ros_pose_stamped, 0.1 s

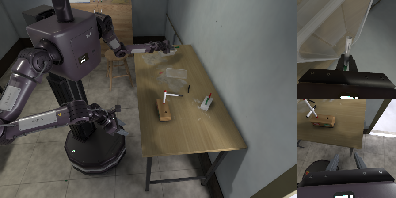R 434 -165 873, 42 42 -80, 71 -70 0, 50. L 330 866 791, 38 84 -39, -35 52 78, 13. Base. Camera 751 -598 1614, -28 65 -71, 90 43 3
right_pose: {position: {x: 0.4340, y: -0.1653, z: 0.8728}, orientation: {x: -0.876, y: -0.368, z: -0.288, w: 0.121}}
right_gripper: {position: 0.0499}
left_pose: {position: {x: 0.3304, y: 0.8662, z: 0.7906}, orientation: {x: -0.058, y: 0.831, z: 0.488, w: 0.260}}
left_gripper: {position: 0.0127}
base: {forward: 0.0000, left: 0.0000, turn_left: 0.000}

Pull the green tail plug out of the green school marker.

right_pose: {position: {x: 0.4255, y: -0.1885, z: 0.8657}, orientation: {x: -0.883, y: -0.366, z: -0.271, w: 0.115}}
left_pose: {position: {x: 0.3284, y: 0.8681, z: 0.7892}, orientation: {x: -0.091, y: 0.826, z: 0.478, w: 0.284}}
left_gripper: {position: 0.0005}
base: {forward: 0.0000, left: 0.0001, turn_left: 0.000}
